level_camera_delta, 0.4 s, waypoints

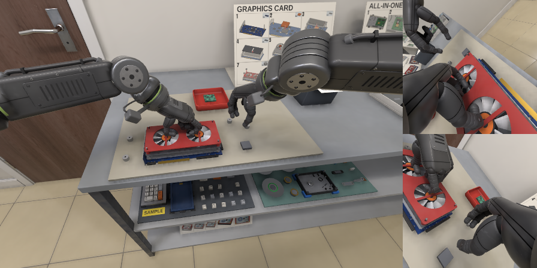R 98 287 345, 0 100 0, -48 0 88, 30, tips 13 18 104, 20 60 105, 5 60 105, -8 34 56, -18 33 50. L -51 340 335, -2 100 2, -99 -2 -12, 20, tips 14 -17 90, 14 -63 91, 5 -37 61, -8 -35 53, -19 -34 47. Base. Camera 386, 0 71 71, 100 0 0

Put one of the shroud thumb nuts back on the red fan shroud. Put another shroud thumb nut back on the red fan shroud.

R500500500500500500501t500500501i500500500m500500500r500500500l501499500 L500475500500500500501t500500500i500500500m500500500r500501503l501501503 B500500500
